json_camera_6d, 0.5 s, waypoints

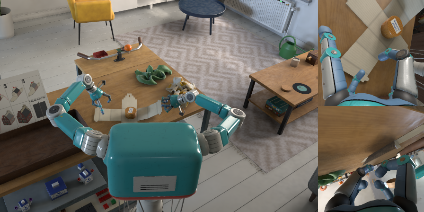R 26 -6 1992, -80 26 54, -58 -53 -62, 6, tips 0 0 124, 20 0 91, 0 19 91, -20 0 91. L -335 -11 1955, 47 66 59, 88 -40 -26, 45, tips 0 29 111, 95 0 110, 0 -29 111, -94 0 111. Base. Camera 1348, 6 -77 -64
{"right": {"position": [0.026, -0.006, 1.992], "rotation": [-0.125, 0.809, -0.574, -0.580, -0.529, -0.619], "gripper": 0.006, "thumb": [0.000, 0.000, 0.124], "index": [0.020, 0.000, 0.091], "middle": [0.000, 0.019, 0.091], "ring": [-0.020, 0.000, 0.091]}, "left": {"position": [-0.335, -0.011, 1.955], "rotation": [-0.068, -0.640, 0.765, 0.881, -0.399, -0.256], "gripper": 0.045, "thumb": [0.000, 0.029, 0.111], "index": [0.095, 0.000, 0.110], "middle": [0.000, -0.029, 0.111], "ring": [-0.094, 0.000, 0.111]}, "base": [0.000, 0.000, 0.000]}

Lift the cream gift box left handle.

{"right": {"position": [0.016, -0.010, 1.989], "rotation": [-0.117, 0.813, -0.571, -0.718, -0.466, -0.516], "gripper": 0.006, "thumb": [0.000, 0.000, 0.123], "index": [0.020, 0.000, 0.091], "middle": [0.000, 0.019, 0.091], "ring": [-0.020, 0.000, 0.091]}, "left": {"position": [-0.359, -0.001, 1.960], "rotation": [-0.067, -0.643, 0.763, 0.935, -0.308, -0.177], "gripper": 0.045, "thumb": [0.000, 0.029, 0.111], "index": [0.097, 0.000, 0.109], "middle": [0.000, -0.029, 0.111], "ring": [-0.097, 0.000, 0.108]}, "base": [0.000, 0.000, 0.000]}
